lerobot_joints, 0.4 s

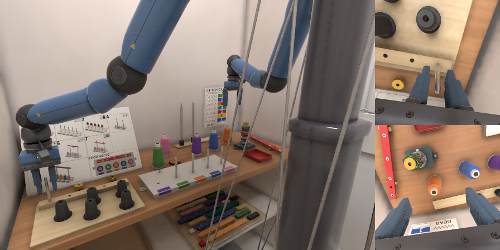R joints 12 14 99 0 -113 -12, 502 -307 257, 0 0 -100, 0 100 0, 94. L joints 50 24 51 0 -75 -49, 389 582 79, 0 0 -100, -1 100 0, 28. Torso joints 831. Base. Camera -324 498 424, 82 -51 -25, -52 -85 0
{"right_j1.pos": 12.2, "right_j2.pos": 14.2, "right_j3.pos": 98.5, "right_j4.pos": 0.0, "right_j5.pos": -112.6, "right_j6.pos": -12.2, "right_grip.pos": 100, "left_j1.pos": 49.9, "left_j2.pos": 24.2, "left_j3.pos": 51.1, "left_j4.pos": 0.0, "left_j5.pos": -75.5, "left_j6.pos": -49.4, "left_grip.pos": 29, "t1.pos": 830.6, "forward.pos": 0.0, "left.pos": 0.0, "turn_left.pos": 0.0}

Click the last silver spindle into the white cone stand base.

{"right_j1.pos": 12.2, "right_j2.pos": 14.2, "right_j3.pos": 98.5, "right_j4.pos": 0.0, "right_j5.pos": -112.6, "right_j6.pos": -12.2, "right_grip.pos": 100, "left_j1.pos": 49.8, "left_j2.pos": 24.4, "left_j3.pos": 50.5, "left_j4.pos": 0.0, "left_j5.pos": -75.1, "left_j6.pos": -49.3, "left_grip.pos": 0, "t1.pos": 830.6, "forward.pos": 0.0, "left.pos": 0.0, "turn_left.pos": 0.0}
